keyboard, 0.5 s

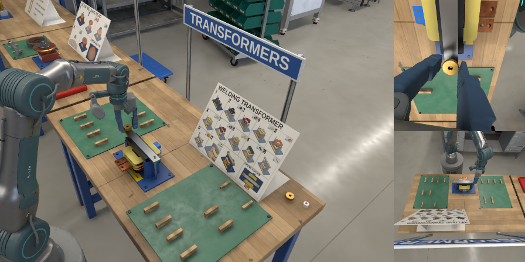R -265 796 975, 0 100 0, -93 0 -38, 38. Base. Camera 929, 3 63 77, 100 -4 0

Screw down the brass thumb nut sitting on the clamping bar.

> d16 s10 q63
